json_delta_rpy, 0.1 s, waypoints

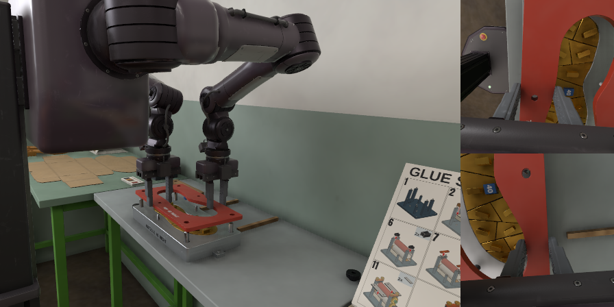R 397 52 91, -1 -1 -100, 100 -4 -1, 31. L 276 157 92, 1 -1 -100, 100 -5 1, 45. Base. Camera -120 -654 399, 61 77 -19, 79 -62 3

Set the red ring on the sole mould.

{"right": {"position": {"x": 0.4, "y": 6.7, "z": -0.7}, "rotation": {"roll": 0.5, "pitch": -0.3, "yaw": 1.0}, "grip": 0.00}, "left": {"position": {"x": -2.8, "y": 3.4, "z": -2.0}, "rotation": {"roll": 0.3, "pitch": 0.5, "yaw": 1.3}, "grip": 0.32}, "base": {"forward": 0.0, "left": 0.6, "turn_left": 0.0}}
